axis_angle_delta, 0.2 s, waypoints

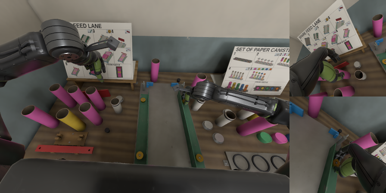R 452 -217 75, -9 0 -100, 98 -19 -9, 20, tips 11 29 124, 25 63 125, 6 64 125, -10 43 56, -22 42 51. L 422 205 290, -1 -1 -100, -96 -26 1, 40, tips 15 -19 124, 24 -74 125, 6 -74 125, -10 -40 66, -21 -39 59. Base. Head 3 55. Camera 95 4 609, 57 3 -82, 5 -100 0

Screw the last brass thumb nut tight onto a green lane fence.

right position: 0.0 -0.1 0.0; rotation: -0.50 0.19 0.84 0.5; gripper: 1.7; thumb: 0.0 -0.1 0.0; index: 0.0 0.1 0.0; middle: 0.0 0.1 0.0; ring: -0.1 -0.1 0.0; little: 0.0 0.0 0.0
left position: 0.1 0.0 0.0; rotation: 0.07 0.09 -0.99 0.6; gripper: 4.1; thumb: 0.1 0.0 0.0; index: 0.0 -0.1 -0.1; middle: 0.0 0.0 0.0; ring: 0.0 0.0 0.0; little: 0.0 0.0 0.0
base: 0.0 0.0 0.0
head: 0.1 -0.6
